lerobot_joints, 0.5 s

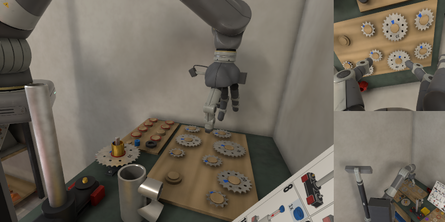R joints 46 43 30 82 -42 71 -63, 632 -277 126, -1 2 -100, 85 52 0, 89, tips 0 -58 176, 30 124 157, 0 55 178, -30 124 157. Torso joints 721. Camera 259 -678 320, 42 85 -31, 90 -44 4
{"j1.pos": 46.0, "j2.pos": 43.0, "j3.pos": 29.8, "j4.pos": 82.4, "j5.pos": -41.5, "j6.pos": 71.4, "j7.pos": -63.3, "grip.pos": 59, "thumb_x.pos": 0.0, "thumb_y.pos": -57.7, "thumb_z.pos": 176.0, "index_x.pos": 30.3, "index_y.pos": 124.4, "index_z.pos": 157.0, "middle_x.pos": 0.0, "middle_y.pos": 55.0, "middle_z.pos": 178.0, "ring_x.pos": -30.3, "ring_y.pos": 124.4, "ring_z.pos": 157.0, "t1.pos": 721.0}

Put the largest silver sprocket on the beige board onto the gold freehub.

{"j1.pos": 38.0, "j2.pos": 54.5, "j3.pos": 24.1, "j4.pos": 66.9, "j5.pos": -42.0, "j6.pos": 73.6, "j7.pos": -49.9, "grip.pos": 59, "thumb_x.pos": 0.0, "thumb_y.pos": -57.3, "thumb_z.pos": 176.1, "index_x.pos": 30.3, "index_y.pos": 123.8, "index_z.pos": 157.6, "middle_x.pos": 0.0, "middle_y.pos": 55.4, "middle_z.pos": 178.0, "ring_x.pos": -30.3, "ring_y.pos": 123.8, "ring_z.pos": 157.6, "t1.pos": 721.6}
